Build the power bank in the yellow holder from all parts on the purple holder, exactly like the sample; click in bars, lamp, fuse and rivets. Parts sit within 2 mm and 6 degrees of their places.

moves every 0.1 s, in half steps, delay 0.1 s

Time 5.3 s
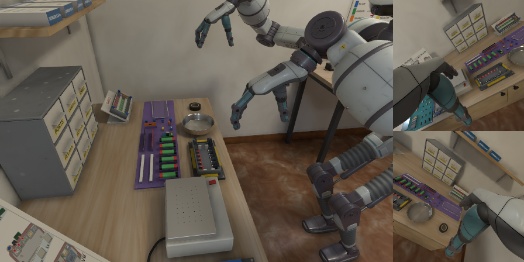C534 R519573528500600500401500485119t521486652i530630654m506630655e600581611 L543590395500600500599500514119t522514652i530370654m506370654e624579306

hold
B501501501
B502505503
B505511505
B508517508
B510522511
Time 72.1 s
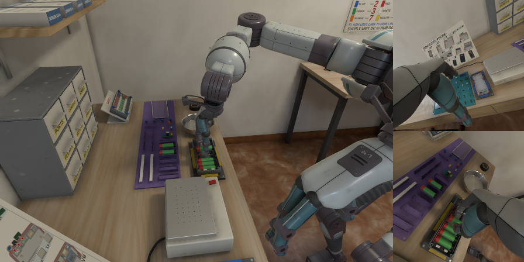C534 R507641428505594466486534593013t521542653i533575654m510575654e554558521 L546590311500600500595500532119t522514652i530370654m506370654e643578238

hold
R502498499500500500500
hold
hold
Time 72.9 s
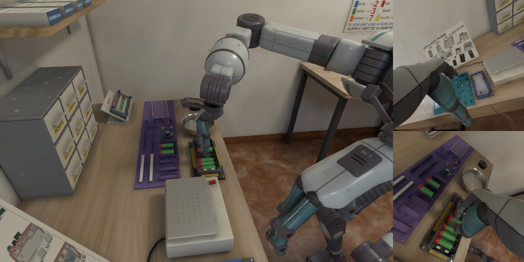C534 R507642428505594466487534593013t521542653i533575654m510575654e554558521 L546590311500600500595500532119t522514652i530370654m506370654e643578238

R500520500
R502514499
hold
hold
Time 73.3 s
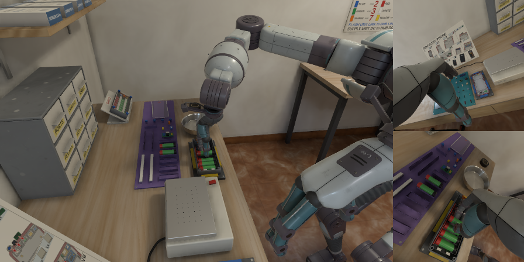C534 R507646427505594466487534593013t521542653i533575654m510575654e553560521 L546590311500600500595500532119t522514652i530370654m506370654e643578238

hold
R500500500
R498506501t500511497i500495499m499494497
R500510500
R500510500
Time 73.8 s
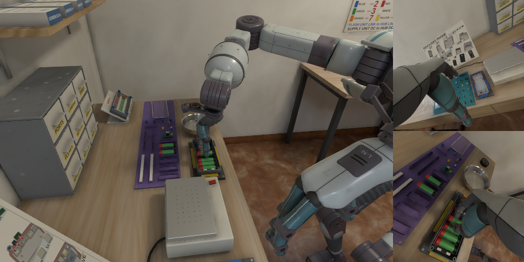C534 R507646427505594466487534593013t521541653i534575655m509575654e553560521 L546590311500600500595500532119t522514652i530370654m506370654e643578238

R500510500
R500510500
R500500500
hold
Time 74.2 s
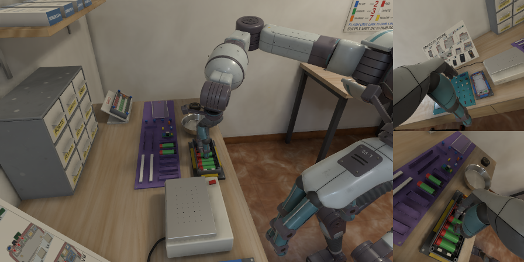C534 R507647427505594466487534593013t521541653i534575655m509575654e553561521 L546589311500600500595500532119t522514652i530370654m506370654e643578238

R500500500
hold
hold
hold
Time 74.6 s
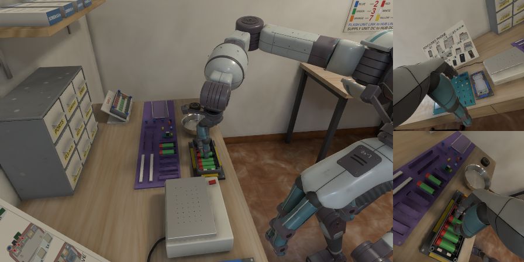C534 R507647427505594466487534593013t521541653i534575655m509575654e553561521 L546590311500600500595500532119t522514652i530370654m506370654e643578238

Rt501509497i499497499m499496498
Rt500504499i500499499m500498499
Rt500499500i500501500m501500500
Rm500501500
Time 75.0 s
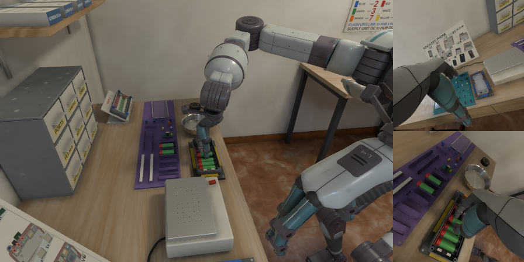C534 R507647427505594466487534593014t521541653i534576654m509575654e553561521 L546590311500600500595500532119t522514652i530370654m506370654e643578238

Rt500499500i500501500
Rt500499500i500501500m500501500
Rt500497500i500502500m500502500
Ri500502500m500502500
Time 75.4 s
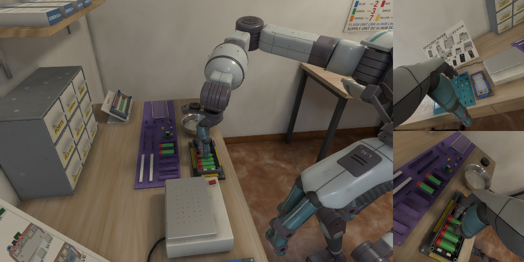C534 R507647427505594466487534593018t521539653i534577655m509577654e553561521 L546590311500600500595500532119t522514652i530370654m506370654e643578238

R500498500
R500486500
R498470501500498500500
R491458502498480501500
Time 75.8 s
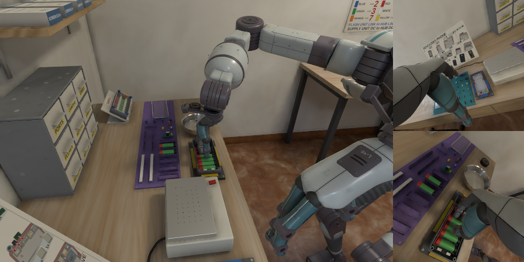C534 R507645427505594466487534593021t521537653i534579655m509578654e553561521 L546590311500600500595500532119t522514652i530370654m506370654e643578238

R482458503497458500500
R471472504496438498500e516488518
R464488505493426498500e515494516
R461496504494420499500e516504521
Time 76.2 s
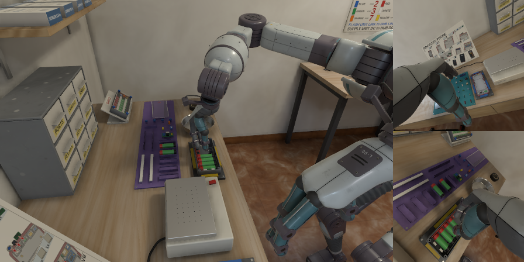C534 R503638428517593468457536583021t521537653i534579655m509578654e555559524 L546590311500600500595500532119t522514652i530370654m506370654e643578238

R461498504496418498500e512506516
R462498503496418498500e507506510
R461498502496418498500i499500500e505504506
R464500502497418500500e501502502
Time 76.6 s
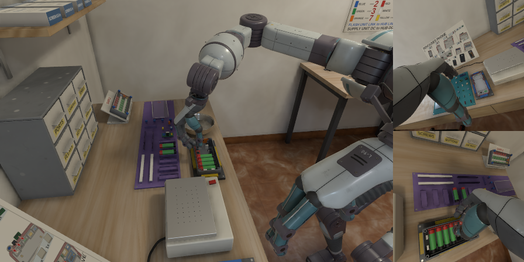C534 R495638429537592484417540539021t521537653i534579655m509578654e557559526 L546590311500600500595500532119t522514652i530370654m506370654e643578238

R466500501497418500500
R466498501498418501500
R466500501498418501500
R467502500498418504500e491502492
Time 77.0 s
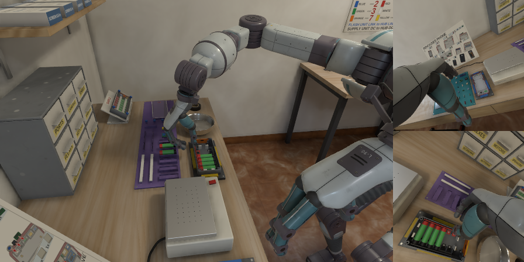C534 R488637430540591507410541485021t521537653i533579655m509578654e556561525 L546590311500600500595500532119t522514652i530370654m506370654e643578238

R468502501496418505500
R471500502494418509500
R472502503491420512500
R472502506487420512500e503520508
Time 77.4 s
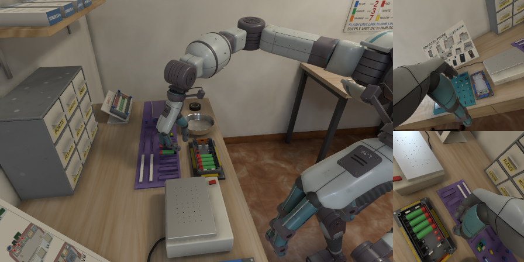C534 R482638431528593523428536441021t521537653i533579655m509578654e555562524 L546590311500600500595500532119t522514652i530370654m506370654e643578238

R473504508482422513500e510520510 Le502500499
R474504509477424512500e511526514
R476502511471426512500
R477510512470430507500
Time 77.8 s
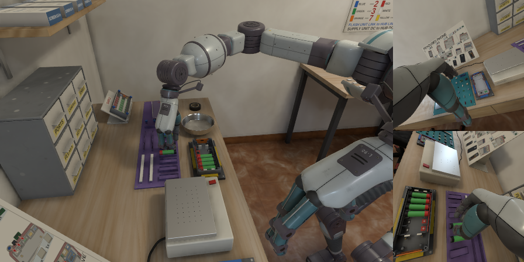C534 R476638432506598520468521407021t521537653i533579655m509578654e556566526 L546589311500600500595500532119t522514652i530370654m506370654e643578238

R474508512471434504500
R478506507477448500500
R485506504484466499500
R494502502492484499500
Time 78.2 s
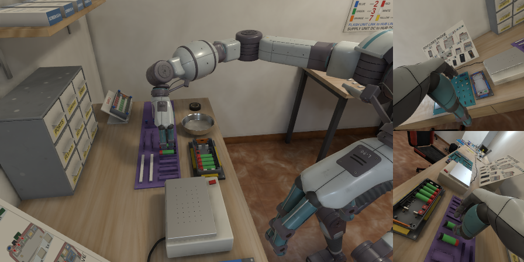C534 R471639433499600502509502400021t521537653i533579655m509578654e555574524 L546590311500600500595500532119t522514652i530370654m506370654e643578238

R500500503499494498500
Re498492497
hold
hold
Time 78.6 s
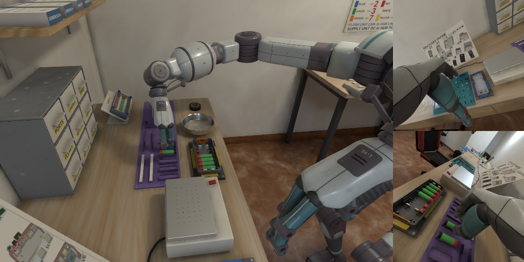C534 R470640433499600500514500401021t521537653i533579655m509578654e554575522 L546590311500600500595500531119t522514652i530370654m506370654e643578238

hold
hold
R500510500
R499522498
R499538498
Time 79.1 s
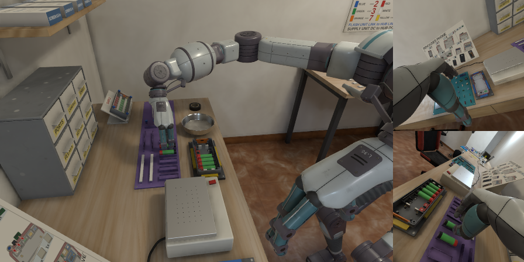C534 R470641433500600500514500401021t521537653i533579655m509578654e554575522 L546589311500600500595500532119t522514652i530370654m506370654e643578238

R500546500
R500542500
R500528500
R500514500
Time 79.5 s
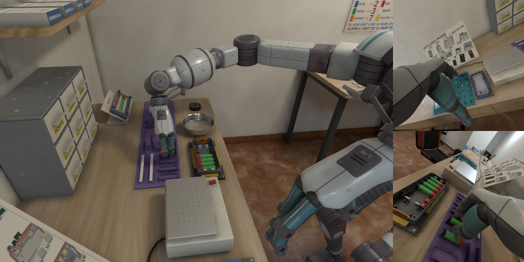C534 R470649433500600500514500401021t521537653i533579655m509578654e553579522 L546590311500600500595500532119t522514652i530370654m506370654e643578238

hold
hold
hold
Rt500501500
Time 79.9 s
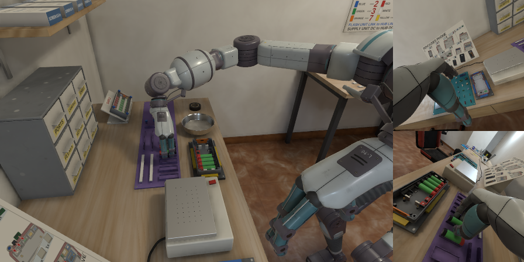C534 R470650433500600500514500401021t521537653i533579655m509578654e553579521 L546590311500600500595500532119t522514652i530370654m506370654e643578238

Rt500504500i500496500m500497500
Rt500505500i500495500m500496500
Rt500505500i500495500m500496500
Rt500501500i500499500m500501500
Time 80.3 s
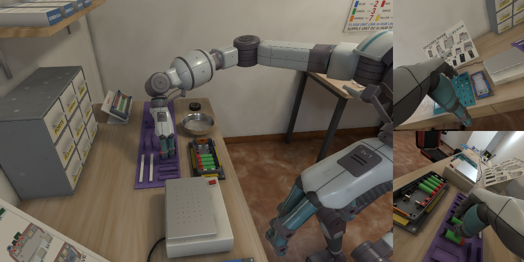C534 R470650433500600500514500401015t521540654i534576655m509576655e553579521 L546590311500600500595500532119t522514652i530370654m506370654e643578238

Rt501505498i500498499m500499499
Rt501509497i499496498m500496498
Rt501511497i499494498m500494498
hold
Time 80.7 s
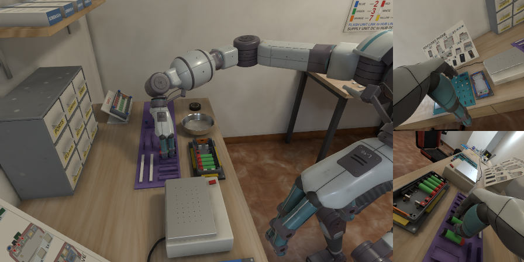C534 R470650433500600500514500401014t521542653i533576655m509576654e553579521 L546590311500600500595500532119t522514652i530370654m506370654e643578238

R502488499e502488503
R503470500e500482503
R520452500494500499500e512482519
R547444499490500497500
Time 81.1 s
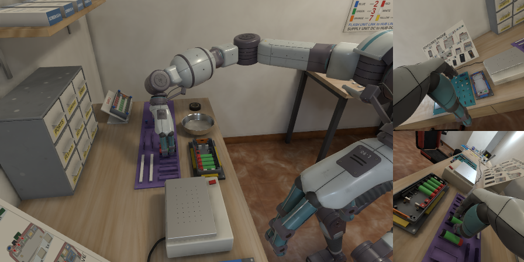C534 R471646433500600500514500401014t521541653i533575655m509575654e553578522 L546590311500600500595500532119t522514652i530370654m506370654e643578238

R583456500483500498500
R611476501478500497500e577504582
R625496503475500496500e587508585
R621500501475500496500e585504576
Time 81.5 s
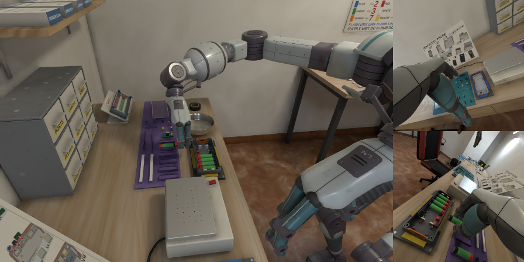C534 R492639433501599486514486402014t521541653i533575655m509575654e568577538 L546589311500600500595500531119t522514652i530370654m506370654e643578238

R594510502480500497500
R557514499486500498500
R526514498
hold
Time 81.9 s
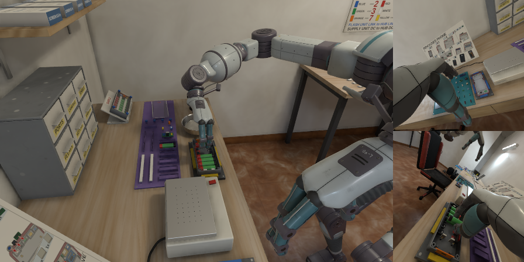C534 R506641433501597476513477404014t521541653i533575655m509575654e577577546 L546589311499600500595500532119t522514652i530370654m506370654e643578238

R500502500
R500500500499500498500
hold
hold
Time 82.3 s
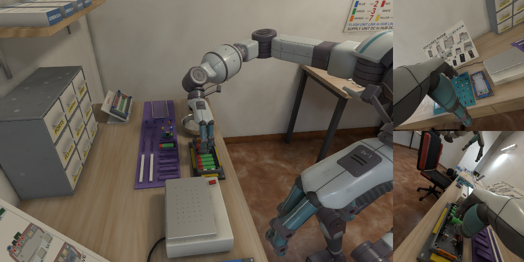C534 R506641433502597476513476404014t521541653i533575655m509575654e578578547 L546590311500600500595500532119t522514652i530370654m506370654e643578238

R500512500
R502522499
R502518499
hold
